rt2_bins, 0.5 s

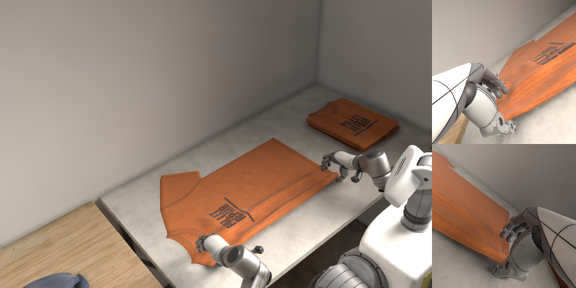R 540 -296 29, 37 0 -93, 93 0 37, 54, tips 13 16 134, 25 86 135, 6 86 135, -11 86 132. L 535 306 30, 38 0 -93, -93 -1 -38, 54, tips 13 -16 134, 25 -86 135, 7 -86 135, -11 -86 131. Base. Camera -274 799 1195, 66 -45 -60, -61 -79 -8

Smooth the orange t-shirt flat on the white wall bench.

0 127 130 130 128 134 128 121 128 128 128 128 128 128 128 128 128 128 128 128 127 126 130 128 135 128 123 128 128 128 128 128 128 128 128 128 128 128 128 128 128 128
